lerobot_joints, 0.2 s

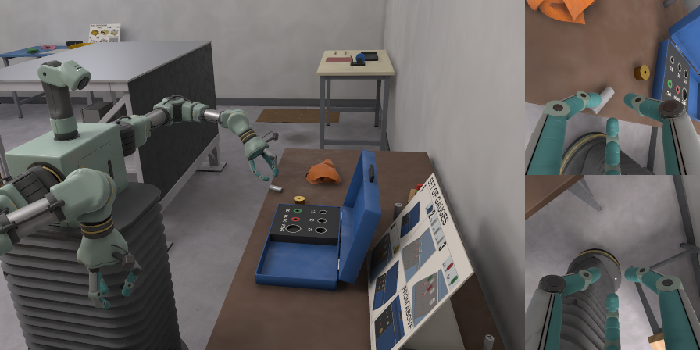R joints 121 75 -102 127 -115 124 -25, 337 -360 147, -1 0 -100, -82 -57 0, 39, tips 0 -28 146, 24 14 147, -24 14 147. L joints 84 90 -90 104 -91 51 -38, 488 472 66, 60 -32 -73, 62 -40 68, 36, tips 0 26 146, 23 -13 146, -22 -13 146. Torso joints 246. Base. Camera 846 -1013 735, -24 88 -40, 97 24 -4
{"right_j1.pos": 121.1, "right_j2.pos": 74.8, "right_j3.pos": -101.9, "right_j4.pos": 127.4, "right_j5.pos": -115.3, "right_j6.pos": 123.6, "right_j7.pos": -24.5, "right_grip.pos": 27, "right_thumb_x.pos": 0.0, "right_thumb_y.pos": -27.6, "right_thumb_z.pos": 146.4, "right_index_x.pos": 23.7, "right_index_y.pos": 13.8, "right_index_z.pos": 146.8, "right_middle_x.pos": -23.7, "right_middle_y.pos": 13.8, "right_middle_z.pos": 146.8, "left_j1.pos": 84.2, "left_j2.pos": 90.4, "left_j3.pos": -89.9, "left_j4.pos": 103.9, "left_j5.pos": -90.7, "left_j6.pos": 50.5, "left_j7.pos": -37.9, "left_grip.pos": 26, "left_thumb_x.pos": 0.0, "left_thumb_y.pos": 26.4, "left_thumb_z.pos": 146.2, "left_index_x.pos": 22.7, "left_index_y.pos": -12.9, "left_index_z.pos": 146.4, "left_middle_x.pos": -22.5, "left_middle_y.pos": -13.0, "left_middle_z.pos": 146.5, "t1.pos": 245.8, "forward.pos": 0.0, "left.pos": 0.0, "turn_left.pos": 0.0}

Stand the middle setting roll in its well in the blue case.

{"right_j1.pos": 121.0, "right_j2.pos": 74.8, "right_j3.pos": -101.9, "right_j4.pos": 127.4, "right_j5.pos": -115.3, "right_j6.pos": 123.6, "right_j7.pos": -24.5, "right_grip.pos": 28, "right_thumb_x.pos": 0.0, "right_thumb_y.pos": -27.5, "right_thumb_z.pos": 146.4, "right_index_x.pos": 23.9, "right_index_y.pos": 14.1, "right_index_z.pos": 146.9, "right_middle_x.pos": -23.9, "right_middle_y.pos": 14.1, "right_middle_z.pos": 146.9, "left_j1.pos": 82.4, "left_j2.pos": 91.1, "left_j3.pos": -91.3, "left_j4.pos": 104.2, "left_j5.pos": -87.8, "left_j6.pos": 44.5, "left_j7.pos": -34.2, "left_grip.pos": 26, "left_thumb_x.pos": 0.0, "left_thumb_y.pos": 26.5, "left_thumb_z.pos": 146.1, "left_index_x.pos": 22.5, "left_index_y.pos": -12.7, "left_index_z.pos": 146.3, "left_middle_x.pos": -23.0, "left_middle_y.pos": -13.1, "left_middle_z.pos": 146.5, "t1.pos": 245.8, "forward.pos": 0.0, "left.pos": 0.0, "turn_left.pos": 0.0}
